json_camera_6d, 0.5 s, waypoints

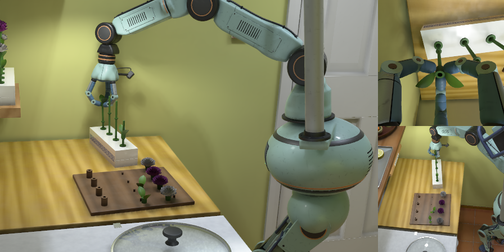R -299 -69 1956, -11 97 20, -15 18 -97, 14, tips 0 -17 133, 12 7 134, -12 7 133. Base. Camera 661, 6 -96 -29
{"arm": {"position": [-0.299, -0.069, 1.956], "rotation": [0.983, 0.141, -0.121, -0.146, 0.184, -0.972], "gripper": 0.014, "thumb": [0.000, -0.017, 0.133], "index": [0.012, 0.007, 0.134], "middle": [-0.012, 0.007, 0.133]}, "base": [0.000, 0.000, 0.000]}

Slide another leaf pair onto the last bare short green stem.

{"arm": {"position": [-0.297, -0.069, 1.956], "rotation": [0.985, 0.117, -0.126, -0.152, 0.248, -0.957], "gripper": 0.000, "thumb": [0.000, -0.005, 0.125], "index": [-0.004, -0.002, 0.120], "middle": [0.003, -0.002, 0.120]}, "base": [0.000, 0.000, 0.000]}
